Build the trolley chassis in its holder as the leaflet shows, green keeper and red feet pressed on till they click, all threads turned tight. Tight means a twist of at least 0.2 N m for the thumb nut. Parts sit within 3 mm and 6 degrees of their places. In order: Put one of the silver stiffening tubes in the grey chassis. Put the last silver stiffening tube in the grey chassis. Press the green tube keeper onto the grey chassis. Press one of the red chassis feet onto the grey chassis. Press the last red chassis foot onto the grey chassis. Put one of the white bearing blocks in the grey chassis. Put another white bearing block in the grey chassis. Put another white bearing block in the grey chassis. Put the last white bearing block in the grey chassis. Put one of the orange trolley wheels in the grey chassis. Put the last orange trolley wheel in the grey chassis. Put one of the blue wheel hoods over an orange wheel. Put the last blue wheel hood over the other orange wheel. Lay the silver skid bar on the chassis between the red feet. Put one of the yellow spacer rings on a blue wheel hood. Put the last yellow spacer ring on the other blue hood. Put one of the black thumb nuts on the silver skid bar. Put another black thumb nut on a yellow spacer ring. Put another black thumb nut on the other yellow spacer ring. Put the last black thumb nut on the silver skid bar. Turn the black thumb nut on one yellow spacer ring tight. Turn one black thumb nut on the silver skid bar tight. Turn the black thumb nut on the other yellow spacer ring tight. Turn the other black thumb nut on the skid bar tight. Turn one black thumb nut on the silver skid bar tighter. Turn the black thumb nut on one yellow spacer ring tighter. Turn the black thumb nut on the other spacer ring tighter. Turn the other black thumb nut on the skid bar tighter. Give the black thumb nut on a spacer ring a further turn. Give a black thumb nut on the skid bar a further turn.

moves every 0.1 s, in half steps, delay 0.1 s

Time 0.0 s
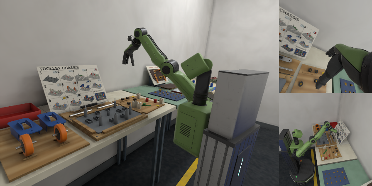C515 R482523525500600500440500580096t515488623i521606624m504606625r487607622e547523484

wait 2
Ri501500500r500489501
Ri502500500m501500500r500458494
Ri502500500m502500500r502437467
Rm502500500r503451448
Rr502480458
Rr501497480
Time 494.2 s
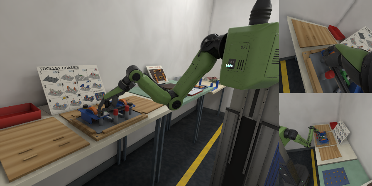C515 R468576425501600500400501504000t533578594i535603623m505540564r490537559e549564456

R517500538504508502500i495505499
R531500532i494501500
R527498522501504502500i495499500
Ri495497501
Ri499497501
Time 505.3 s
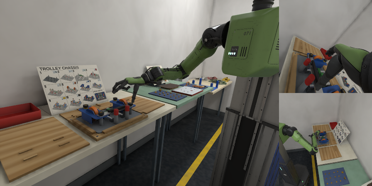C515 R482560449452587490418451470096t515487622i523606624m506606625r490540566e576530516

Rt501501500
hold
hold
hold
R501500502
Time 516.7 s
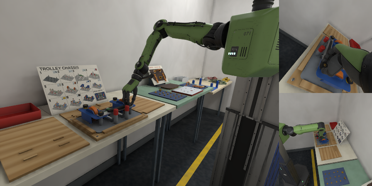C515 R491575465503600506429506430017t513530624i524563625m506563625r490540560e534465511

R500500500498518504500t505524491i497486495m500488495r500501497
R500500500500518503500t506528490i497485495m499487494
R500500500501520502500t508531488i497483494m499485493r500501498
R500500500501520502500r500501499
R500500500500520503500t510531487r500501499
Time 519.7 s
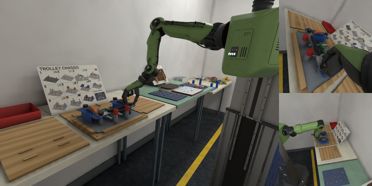C515 R491575466496600499400496495028t513526624i526567626m506571626r490543556e528464503

Rt501494500i498508499m500502499r500499505
Ri498502500r500499505
Rr500499505
R500490497500502503500r500498504
R502474499499502508500
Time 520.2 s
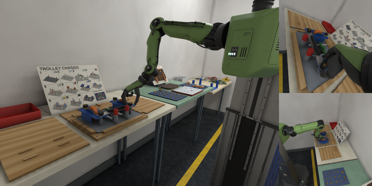C515 R491574465495600499400495496038t514520624i524573625m506573625r490541565e528464504

R503466500500502513500
R504468502500504513500r500500501
R503478500502502509500
R499490498
R497498500500500500500
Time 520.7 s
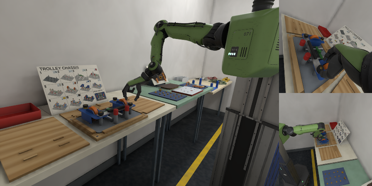C515 R491568466486599499401486497038t514520624i524573625m506573625r490540566e535466511

hold
hold
R503496500e500494500
R502486499e499486498
R499480498e500480500
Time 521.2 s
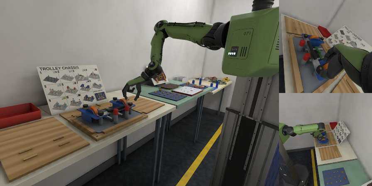C515 R491567466487599499401487498038t514520624i524573625m506573625r490540566e535465511

R500486500e500486500
hold
hold
hold
hold
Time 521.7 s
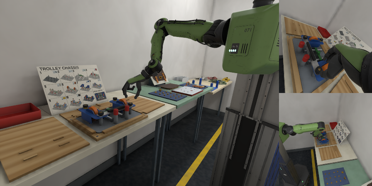C515 R491565466487599499401487498038t514520624i524573625m506573625r490540566e535463511

hold
B500500505
B500500516
B500500532
R499498496 B500500547
R498498494 B500500559
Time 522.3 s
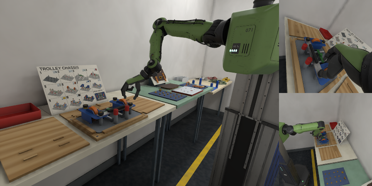C515 R488565457487599498401487491038t514520624i524573625m506573625r490540566e527463503

B500500566
B500500568
B500500564
B500500557
B500500547
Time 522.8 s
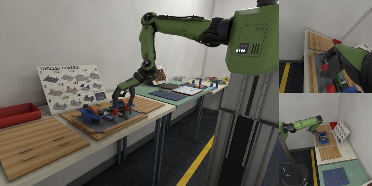C515 R483565419488599495407487466038t514520624i524573625m506573625r490540566e509462476

B500500533
R501500502 B500500516
R501500504
hold
hold
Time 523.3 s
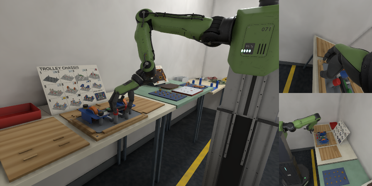C515 R483565411488599494409487460038t514520624i524573625m506573625r490540566e506463469

hold
hold
R485492513508502512500i500501500m500501500
R467484530518506526500
R455478544524510533500
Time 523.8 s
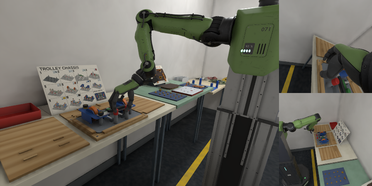C515 R480564413482598498410483460039t514520624i524574625m506574625r490540566e506463469

R449472554527514536500
R447466563527518536500
R451462568525522535500
R452460572517526530500
R455460574510532526500
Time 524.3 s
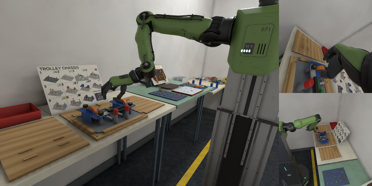C515 R464553432453584528413461470039t514520624i524574625m506574625r490540566e508466475

R457462573496538522500
R457466569487542518500
R461478559479542512500
R459490545473540508500
R452502528470538503500
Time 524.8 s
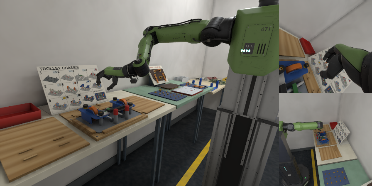C515 R454546449453581535415448506039t514520624i524574625m506574625r490540566e522488493

R447512518470538498500
R442522507473536493500
R437528499477534486500
R436534489481530476500
R439538482483526470500
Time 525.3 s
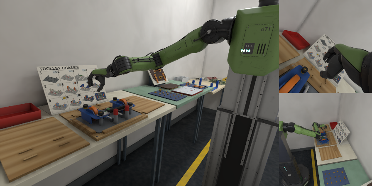C515 R440553451473592527420463547039t514520624i524574625m506574625r490540566e524522477

R451548483485516471500
R467558487489508476500
R484556496492502486500
R494544502
R499526504498498501500
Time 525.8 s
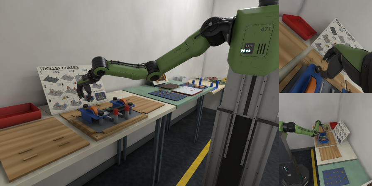C515 R431568447497598517420487558039t514520624i524574625m506574625r490540566e519527458

hold
hold
hold
hold
hold
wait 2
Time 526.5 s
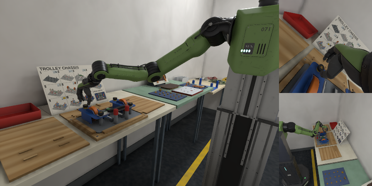C515 R431570447496598517419487558039t514520624i524574625m506574625r490540566e519527459

hold
R501510502500498500500t501501500i500499500
R501522502499498502500t501508499i500496499m500497499r500500499
R500526500498498501500t501502500i500497500m500497500r501500500
R500522500498498501500t501507499i499496499m500496499r500500499
Rt500498501i500500501m500499501r500500501
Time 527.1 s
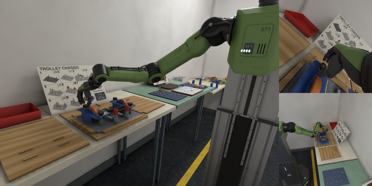C515 R431575447495599516418487556030t516525623i523570625m506570624r490540566e521529459

Rt500505500i500498500m500498500r500500499
R500500500t499496501i500501501m500501501r500500501
Rt500497500i500501500
hold
Rt500499500
Rt500504500i500495500m500495500
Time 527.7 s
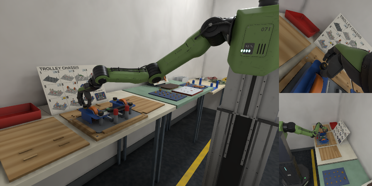C515 R431575447495599516418487556034t515522624i524571625m506571625r490540567e521529459

Rr500500499
Rt500504500i500495500m500494500
Rt500504500i500495500m500495500
Rt500499500i500495500m500495500
Rt500498500i500495500m500494500
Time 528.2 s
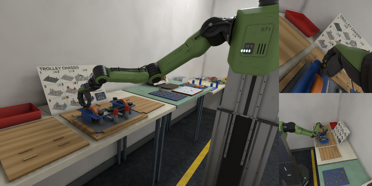C515 R431575447495599516418487556023t515525624i524563626m506563626r490540566e521529459

Rt500501500i500499500m500499500
Rt501514497i499494498m500494497r500500499
Rt502526492i498489496m499489494r500500497
Rt503533488i498485494m499485492
R502498499500502500500t503531488i498485494r500500497
